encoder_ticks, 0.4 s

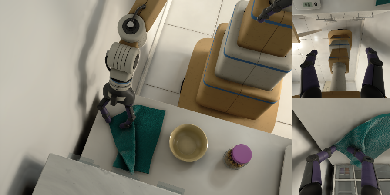R joints 27 11 12 50 -14 -49 -86, 536 -404 816, 47 -2 -88, 9 100 2, 29, tips 0 -23 145, 0 23 146. L joints 109 -16 -93 90 -82 19 -73, 282 -32 1117, 0 0 -100, 0 -100 0, 126, tips 0 75 146, 0 -74 147. Torso joints 637. Camera 759 -225 1700, -34 -12 -93, -30 95 -1
2353,2168,2186,2619,1886,1485,1068,29,0,-23,145,0,23,146,3293,1869,989,3072,1120,2258,1213,126,0,75,146,0,-74,147,637

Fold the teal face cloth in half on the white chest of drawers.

2350,2162,2179,2621,1892,1484,1070,18,0,-17,146,0,17,147,3293,1869,989,3072,1120,2259,1213,126,0,75,146,0,-74,147,637
